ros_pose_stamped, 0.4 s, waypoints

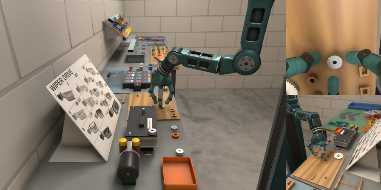R 417 -23 889, 0 0 -100, -97 26 0, 41, tips 0 -28 152, 26 15 152, -25 14 152. Base. Camera 124 873 1329, 36 -85 -39, -92 -39 -2
pose: {position: {x: 0.4165, y: -0.0233, z: 0.8887}, orientation: {x: 0.610, y: -0.793, z: 0.000, w: 0.001}}
gripper: {position: 0.0411}
thumb: {thumb_x: 0.0000, thumb_y: -0.0283, thumb_z: 0.1522}
index: {index_x: 0.0255, index_y: 0.0147, index_z: 0.1520}
middle: {middle_x: -0.0249, middle_y: 0.0144, middle_z: 0.1523}
base: {forward: 0.0000, left: 0.0000, turn_left: 0.000}

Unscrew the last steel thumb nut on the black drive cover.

pose: {position: {x: 0.4087, y: 0.0078, z: 0.9734}, orientation: {x: 0.608, y: -0.794, z: -0.001, w: 0.002}}
gripper: {position: 0.0413}
thumb: {thumb_x: 0.0000, thumb_y: -0.0282, thumb_z: 0.1522}
index: {index_x: 0.0250, index_y: 0.0146, index_z: 0.1521}
middle: {middle_x: -0.0257, middle_y: 0.0148, middle_z: 0.1523}
